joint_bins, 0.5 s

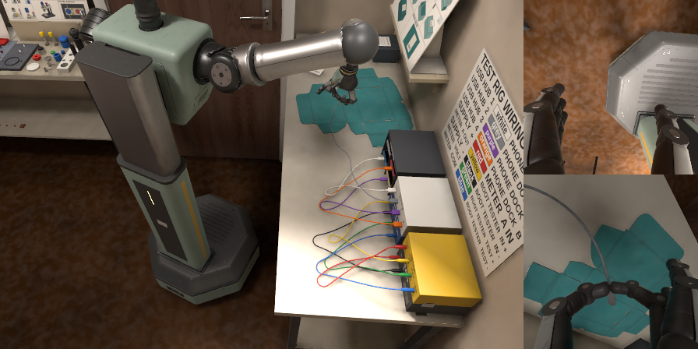R joints -18 114 -1 113 -55 14 50, 430 -472 941, 9 8 -99, 31 95 11, 0, tips 0 -10 129, 23 84 142, 0 6 131, -23 83 142. L joints 29 41 -128 90 -3 -41 -150, 98 255 470, 0 0 -100, 0 -100 0, 126, tips 0 76 145, 23 -74 147, 0 -74 147, -23 -74 147. Torso joints 730. Base. Camera -669 -722 1891, 54 29 -79, 45 -89 -2

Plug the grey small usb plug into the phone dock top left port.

234 144 1 140 140 134 189 0 128 128 128 128 124 130 128 129 129 128 126 129 128 128 128 128 128 128 128 255 128 128 128 128 128 128 128 128 128 128 128 128 128 128 128 128
